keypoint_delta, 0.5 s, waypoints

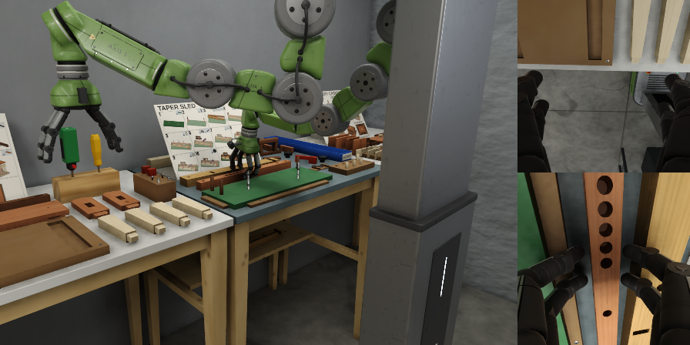R -53 411 1445, -13 98 14, -68 -19 71, 40, tips 18 -27 146, 18 28 146, -18 28 146, -18 -27 146. L -379 193 844, 0 100 0, 73 0 68, 126, tips 18 74 147, 18 -74 147, -18 -74 147, -18 74 147. Base. Camera 436, 0 27 96, 100 -1 0

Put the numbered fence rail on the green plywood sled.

R501500501494498506507501493t500504500i500496500m500496500r500504500 L500500500
